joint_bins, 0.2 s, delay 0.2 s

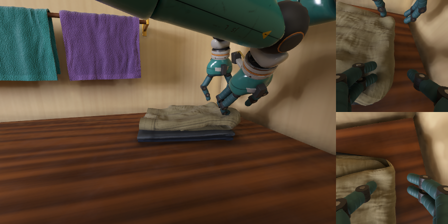R joints 101 62 -70 57 -104 78 -58, 705 -401 874, 26 -19 -95, -24 -96 12, 51, tips 0 -34 146, 12 33 147, -12 34 147. L joints 120 -12 -81 47 -134 60 1, 538 -352 874, 66 -34 -67, -25 -94 24, 50, tips 0 34 145, 12 -33 146, -12 -32 146. Torso joints 396. Base. Head -18 15. Camera 186 -29 970, 92 -30 -26, -31 -95 0

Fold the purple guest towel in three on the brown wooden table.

133 129 129 130 129 134 129 102 128 128 128 128 128 128 128 128 128 133 134 132 136 131 134 128 100 128 128 128 128 128 128 128 128 128 128 128 128 128 128 128
